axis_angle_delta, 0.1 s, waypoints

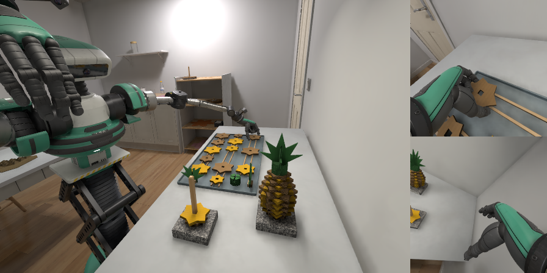R 548 -248 429, 0 0 -100, 100 0 0, 96, tips 15 -12 123, 21 106 124, 4 106 125, -13 107 122, -28 104 102. L 486 749 22, 38 -16 -91, -42 -91 -1, 45, tips 15 -4 125, 15 -86 126, 6 -44 74, -10 -40 66, -21 -39 60. Base. Camera 887 -351 468, -54 76 -35, 83 56 -7

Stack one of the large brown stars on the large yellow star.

right position: 0.0 0.1 0.0; rotation: 0.07 0.99 -0.08 0.2; thumb: 0.0 0.0 0.0
left position: 0.0 -0.5 1.3; rotation: 0.45 0.58 -0.67 0.7; gripper: 3.0; thumb: 0.0 -0.6 0.0; index: 0.0 0.6 0.0; middle: 0.0 0.0 -0.1; ring: 0.0 0.0 -0.1; little: 0.0 0.0 -0.1
base: 0.0 0.0 0.0
